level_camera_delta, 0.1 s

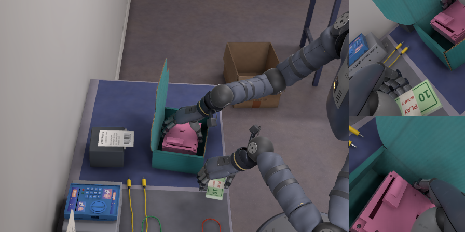R 93 1195 1329, -2 100 6, -99 -3 14, 96, tips 16 -12 122, 21 113 120, 4 111 124, -12 111 120, -28 104 103. L 186 1167 1099, -1 100 8, 98 2 -19, 44, tips 14 -13 124, 21 -71 125, 4 -72 125, -13 -72 122, -28 -83 110. Base. Camera 1249, 3 64 77, 100 -5 0

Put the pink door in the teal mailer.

R500527500500500500499t495530502i499477506m501480502r501485504l500500500 L500499500500500500485t501459488i500522494m500513495r501506499l500500500 B500500500
